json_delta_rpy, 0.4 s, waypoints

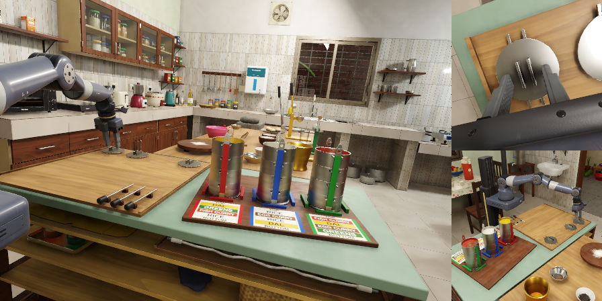R 803 41 47, 25 -6 -97, -23 -97 0, 42. Base. Camera -318 -499 316, 98 3 -22, 5 -99 9

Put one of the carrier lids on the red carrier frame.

{"arm": {"position": {"x": 3.6, "y": -0.6, "z": -13.7}, "rotation": {"roll": 0.0, "pitch": -0.1, "yaw": 0.4}}}
